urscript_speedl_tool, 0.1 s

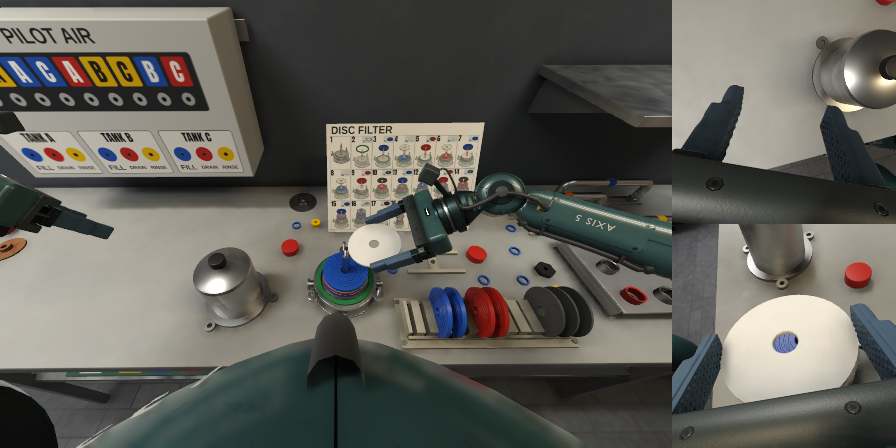R 73 359 291, -84 54 0, -1 -1 100, 97. L -398 288 270, 17 91 38, 91 0 -42, 61. Base. Head 0 47. Camera 559, 0 73 68, 100 0 0

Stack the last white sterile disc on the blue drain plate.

speedl(in_tool([0.028, 0.024, 0.102, -0.05, 0.46, -0.01]), a=5) # right
rq_move(53) # right
speedl(in_tool([0.000, 0.000, 0.000, 0.00, 0.00, 0.00]), a=5) # left
rq_move(115) # left
set_base([0.000, 0.000, 0.00])
set_head([0.00, 0.00])
